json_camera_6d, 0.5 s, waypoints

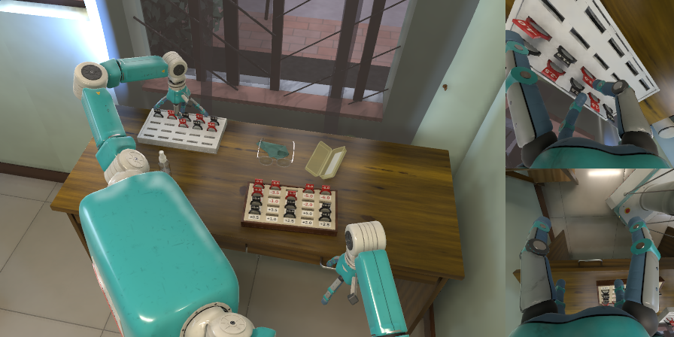R 236 289 1104, 0 67 75, -53 -63 56, 126, tips 0 -73 123, 72 0 123, 0 72 123, -72 0 123. L -264 -204 1656, -1 67 74, -19 73 -66, 17, tips 0 15 123, 96 0 109, 0 -15 123, -96 0 108. Base. Camera 1197, 0 -67 -75
{"right": {"position": [0.236, 0.289, 1.104], "rotation": [-0.849, 0.392, -0.355, -0.529, -0.635, 0.564], "gripper": 0.126, "thumb": [0.000, -0.073, 0.123], "index": [0.072, 0.000, 0.123], "middle": [0.000, 0.072, 0.123], "ring": [-0.072, 0.000, 0.123]}, "left": {"position": [-0.264, -0.204, 1.656], "rotation": [0.982, 0.150, -0.119, -0.191, 0.729, -0.657], "gripper": 0.017, "thumb": [0.000, 0.015, 0.123], "index": [0.096, 0.000, 0.109], "middle": [0.000, -0.015, 0.123], "ring": [-0.096, 0.000, 0.108]}, "base": [0.000, 0.000, 0.000]}

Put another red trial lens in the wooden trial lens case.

{"right": {"position": [0.236, 0.289, 1.104], "rotation": [-0.849, 0.391, -0.355, -0.528, -0.635, 0.564], "gripper": 0.126, "thumb": [0.000, -0.073, 0.123], "index": [0.072, 0.000, 0.123], "middle": [0.000, 0.072, 0.123], "ring": [-0.072, 0.000, 0.123]}, "left": {"position": [-0.263, -0.187, 1.681], "rotation": [0.982, 0.149, -0.119, -0.191, 0.730, -0.656], "gripper": 0.000, "thumb": [0.000, 0.004, 0.123], "index": [0.095, 0.000, 0.109], "middle": [0.000, -0.005, 0.124], "ring": [-0.097, 0.000, 0.108]}, "base": [0.000, 0.000, 0.001]}
